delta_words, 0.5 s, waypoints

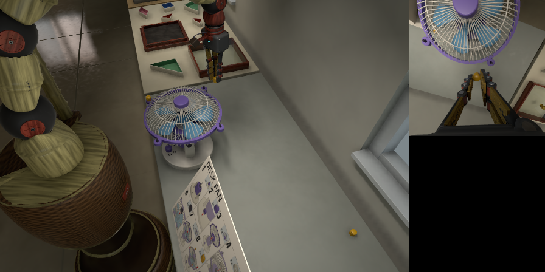R 16 620 854, 1 100 0, -58 1 81, 17. Base. Camera 1684, -3 75 66, 100 5 0

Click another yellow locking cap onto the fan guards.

R left 50 up 10 away 26 ccw 4 tipleft 1 close 10 B500500500
